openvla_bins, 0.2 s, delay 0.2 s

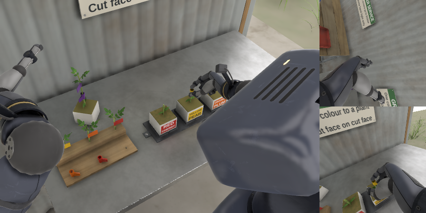R 112 -55 1024, -75 34 57, 19 -72 67, 11, tips 15 28 124, 15 66 125, 7 43 74, -10 40 66, -22 39 59. L -271 -86 550, 0 -80 60, 93 -21 -29, 96, tips 15 12 123, 21 -106 124, 4 -106 125, -13 -107 122, -28 -104 102. Camera 858, 2 -68 -73

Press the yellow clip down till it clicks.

128 130 130 128 128 128 29 128 128 128 128 128 128 128 128 128 128 128 128 128 128 128 128 128 128 128 128 128 255 128 128 128 128 128 128 128 128 128 128 128 128 128 128 128
